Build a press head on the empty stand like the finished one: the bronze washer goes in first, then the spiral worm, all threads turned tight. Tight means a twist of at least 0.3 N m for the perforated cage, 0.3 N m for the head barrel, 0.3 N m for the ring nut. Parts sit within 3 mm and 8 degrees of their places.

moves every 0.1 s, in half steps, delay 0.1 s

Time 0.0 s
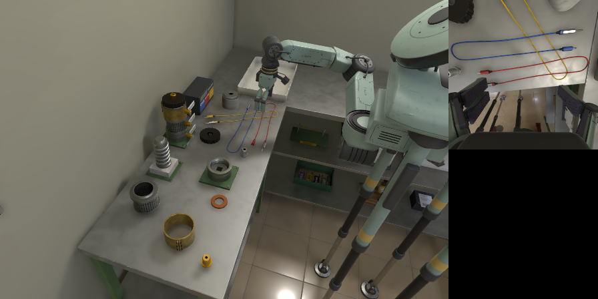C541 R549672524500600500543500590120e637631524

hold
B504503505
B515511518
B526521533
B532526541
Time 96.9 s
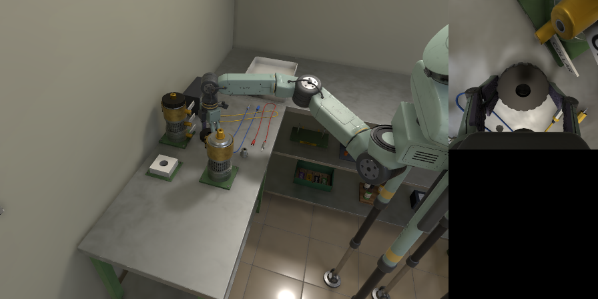C541 R490700504499600500445499584089e581639494

R506472496500484500500
R512460490500458500500
R518456487500434500500
R519452485500420500500
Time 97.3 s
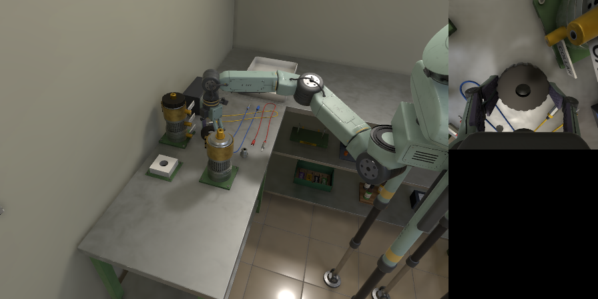C541 R493694502500600500424499565089e583637495

R519452485500416500500
R515452483500414500500
R513452482501414498500
R511454483499416497500
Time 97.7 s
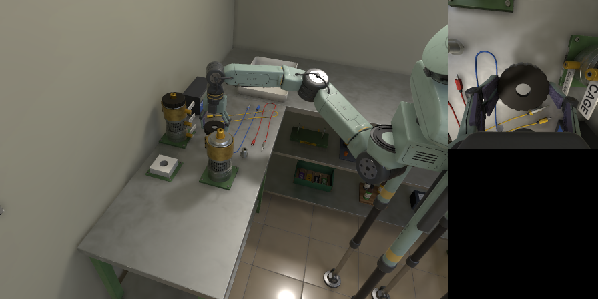C541 R496685499500600501401500511089e586633496

R509452482498414499500
R509454482500414500500
R509452482500414500500
R509452482500416500500
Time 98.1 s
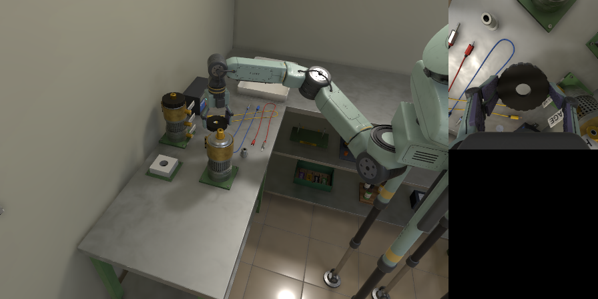C541 R498676495500600500413500450089e587631495

R506454483500416500500
R506454483500416500500
R507454481500416500500
R506452479500414500500
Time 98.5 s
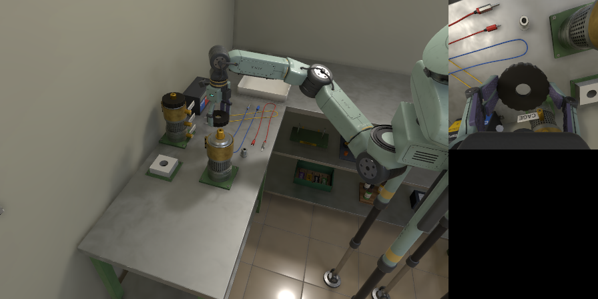C541 R499667491500600500457500410089e587628494

R506454479500414500500
R505454478500414500500
R506456479500416500500
R505456478500416500500
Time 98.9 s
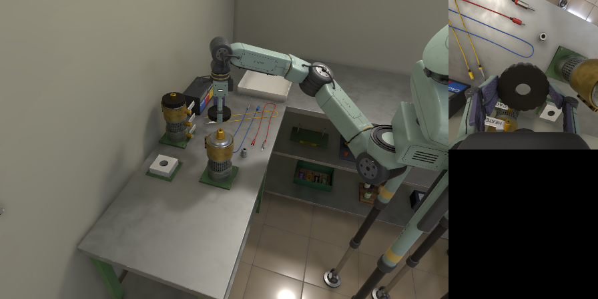C541 R500659487499600500511500401089e586627493

R504456475500416500500
R503456472501414498500
R504456470501412498500
R504458470500414500500
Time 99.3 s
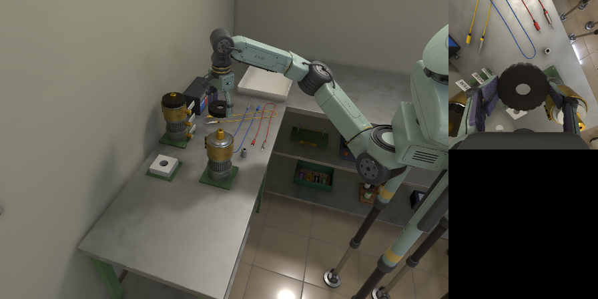C541 R501650482500600501571500430089e584624490

R505460469500414500500
R504462466500414500500
R503464463500414500500
R502468461498414499500e493480483
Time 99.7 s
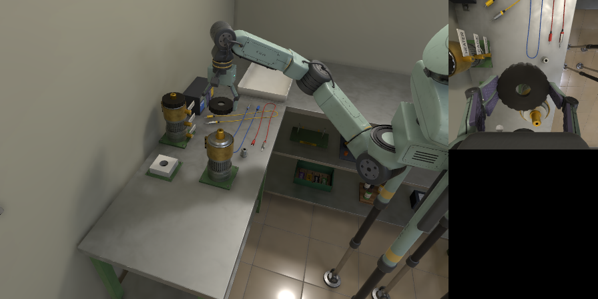C541 R502643476500600500597501477089e582622488

R502474461500414500500e495478484
R501478458500414500500e496476482
R501482453500414500500e492486485
R499488453500414500500e489492486
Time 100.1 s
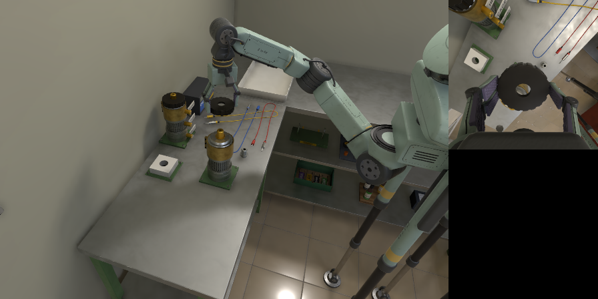C541 R502638466500600500589500545088e580618484

R499494453500416500500e490496488
R499502453500414500500e487504491
R501506453500416500500e485510495
R500514455500414500500e484516496
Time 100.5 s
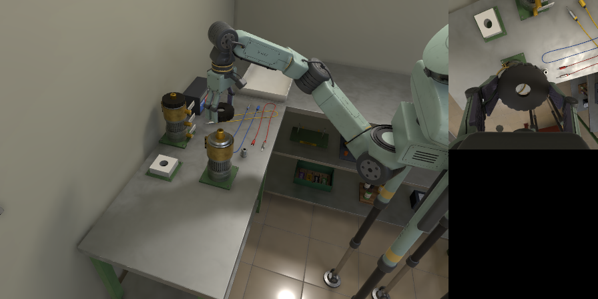C541 R501639457500600500554500584088e578618483

R498516459500418500500e484516496
R500516464500428500500e485518499
R500512473500444500500e487514498
R501506485500464500500e492508498
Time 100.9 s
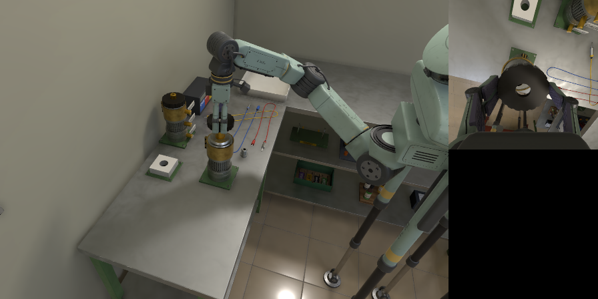C541 R501642449499600500501500600088e575622482

R500502491498478499500e495504497
R501500494500490500500
R500498496500494500500
R501496498
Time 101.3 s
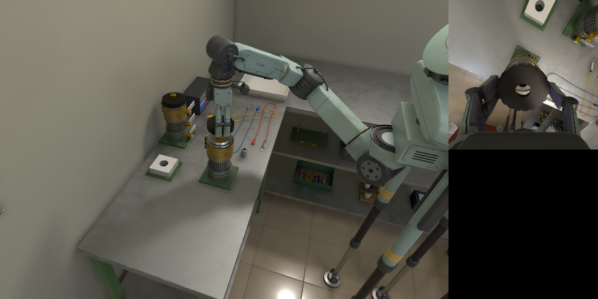C541 R501644447500600500486500599089e574623482

hold
hold
R500512500500488500500
R500530500500478500500
R500540500500478500500
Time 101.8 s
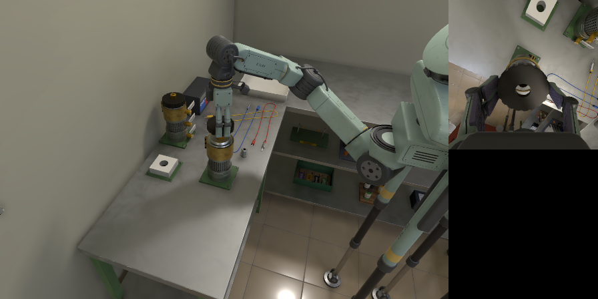C541 R501645447500600500483500598089e574624482

R500536500500484500500
R502526501500490500500
R502518501
R500508500
